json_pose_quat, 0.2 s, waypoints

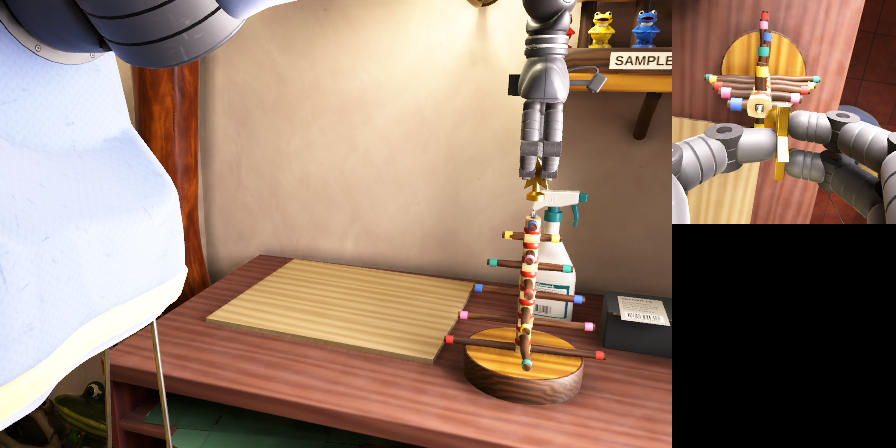R 629 -466 342, -8 -2 -100, -98 -17 8, 3, tips 0 -15 158, 15 11 160, -15 10 160. Base. Camera -331 -591 524, 87 42 -27, 43 -90 0
{"arm": {"position": [0.629, -0.466, 0.342], "rotation": [0.031, 0.765, -0.643, -0.023], "gripper": 0.003, "thumb": [0.000, -0.015, 0.158], "index": [0.015, 0.011, 0.160], "middle": [-0.015, 0.010, 0.160]}, "base": [0.000, 0.000, 0.000]}

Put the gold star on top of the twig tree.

{"arm": {"position": [0.641, -0.464, 0.335], "rotation": [0.031, 0.767, -0.641, -0.019], "gripper": 0.000, "thumb": [0.000, -0.011, 0.156], "index": [0.015, 0.007, 0.158], "middle": [-0.015, 0.007, 0.158]}}
